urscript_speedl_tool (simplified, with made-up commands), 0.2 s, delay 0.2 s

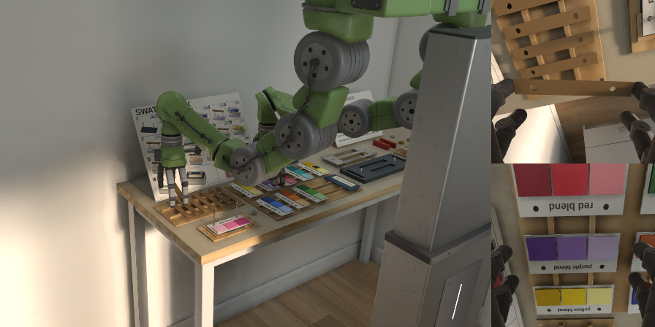R 92 666 1499, 0 100 0, 61 0 -79, 125, tips 18 -71 147, 18 70 147, -18 70 147, -18 -71 147. L -184 631 1265, 0 100 0, 39 0 -92, 118, tips 18 67 146, 18 -67 146, -18 -60 147, -18 63 147. Base. Camera 711, 2 39 92, 100 -4 0

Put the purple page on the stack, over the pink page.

right: speedl(in_tool([0.000, 0.000, 0.000, 0.00, 0.00, 0.00]), a=5)
right: rq_move(3)
right: set_thumb([0.000, 0.000, 0.000])
right: set_index([0.000, 0.000, 0.000])
right: set_middle([0.000, 0.000, 0.000])
right: set_ring([0.000, 0.000, 0.000])
left: speedl(in_tool([0.099, 0.019, -0.006, 0.01, -0.02, 0.99]), a=5)
left: rq_move(48)
left: set_thumb([0.000, -0.010, 0.005])
left: set_index([0.000, 0.016, 0.005])
left: set_middle([0.000, 0.016, 0.003])
left: set_ring([0.000, -0.013, 0.002])
set_base([0.000, 0.000, 0.00])
